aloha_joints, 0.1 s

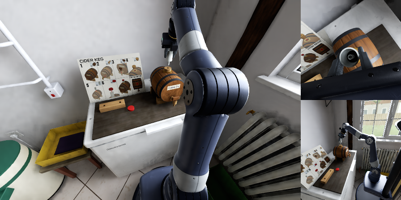R joints 7 22 40 0 87 0, 593 -67 314, 51 -6 -86, -13 -99 0, 35. Torso joints 322. Base. Head -10 42. Camera 23 139 505, 73 -12 -67, -17 -99 0
[0.128, 0.390, 0.696, 0.005, 1.514, 0.001, 0.32, 0.322, 0.000, 0.000, 0.000, -0.167, 0.731]

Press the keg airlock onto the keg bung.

[0.128, 0.383, 0.733, 0.006, 1.485, 0.001, 0.00, 0.322, 0.000, 0.000, 0.000, -0.166, 0.730]
